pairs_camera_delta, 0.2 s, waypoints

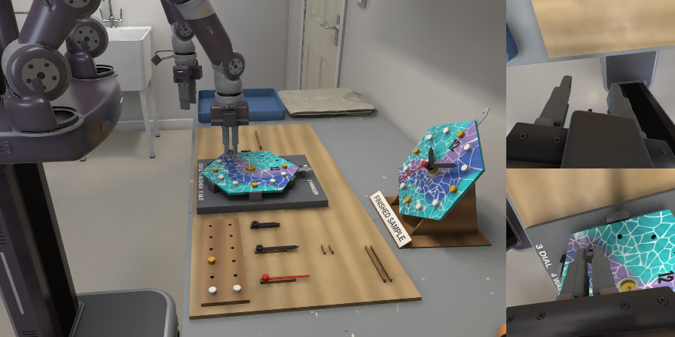R -59 -53 1084, 0 89 46, 100 -2 5, 11. L -201 -206 1276, -1 89 46, -19 45 -87, 51. Base. Camera 530, 0 -89 -46

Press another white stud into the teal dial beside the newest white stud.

R: position x=+0 y=+6 z=+3 rotation rx=+0.0 ry=-0.7 rz=+0.3 grip=-11 | L: position x=+0 y=+0 z=+0 | base forward=+0 left=+0 turn_left=+0.0
